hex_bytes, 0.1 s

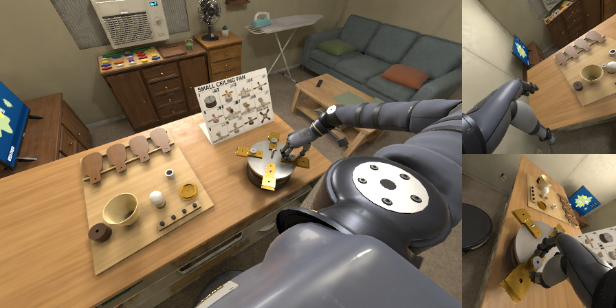R 257 574 459, 0 100 0, -100 0 -10, 37, tips 15 21 124, 24 72 126, 7 73 125, -10 40 64, -22 40 58. L -466 283 -36, 0 100 0, 64 0 -77, 96, tips 15 12 123, 21 -106 124, 4 -106 125, -13 -107 122, -28 -104 102. Base. Head -40 50. Camera 715, 0 77 64, 100 0 0

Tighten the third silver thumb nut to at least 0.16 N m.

8008008008008008009E9800800800800800800800800800800800800800800800800800800800800800000800800800800800800800800800800800800800800800800800800800800
